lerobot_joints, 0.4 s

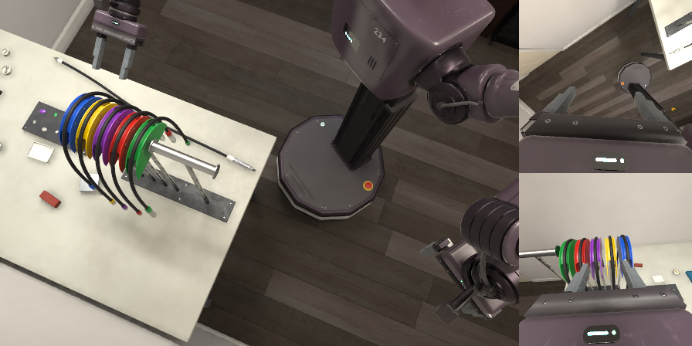R joints 69 71 -57 96 -46 7 79, 649 -291 1317, 70 49 -52, 57 -82 0, 61. L joints 12 145 -13 100 -84 53 90, 324 497 1414, 0 0 -100, 0 -100 0, 110. Torso joints 930. Base. Camera 634 339 2220, -15 -24 -96, -84 54 0
{"right_j1.pos": 69.4, "right_j2.pos": 71.4, "right_j3.pos": -57.1, "right_j4.pos": 95.7, "right_j5.pos": -46.4, "right_j6.pos": 7.2, "right_j7.pos": 79.2, "right_grip.pos": 55, "left_j1.pos": 12.3, "left_j2.pos": 144.7, "left_j3.pos": -13.3, "left_j4.pos": 100.1, "left_j5.pos": -83.9, "left_j6.pos": 53.1, "left_j7.pos": 90.1, "left_grip.pos": 100, "t1.pos": 929.7, "forward.pos": 0.0, "left.pos": 0.0, "turn_left.pos": 0.0}

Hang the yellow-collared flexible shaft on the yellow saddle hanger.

{"right_j1.pos": 68.3, "right_j2.pos": 75.0, "right_j3.pos": -56.2, "right_j4.pos": 98.8, "right_j5.pos": -45.9, "right_j6.pos": 8.6, "right_j7.pos": 80.3, "right_grip.pos": 55, "left_j1.pos": 12.1, "left_j2.pos": 144.6, "left_j3.pos": -13.2, "left_j4.pos": 100.0, "left_j5.pos": -83.8, "left_j6.pos": 53.0, "left_j7.pos": 90.2, "left_grip.pos": 100, "t1.pos": 929.7, "forward.pos": 0.2, "left.pos": 0.0, "turn_left.pos": 0.0}
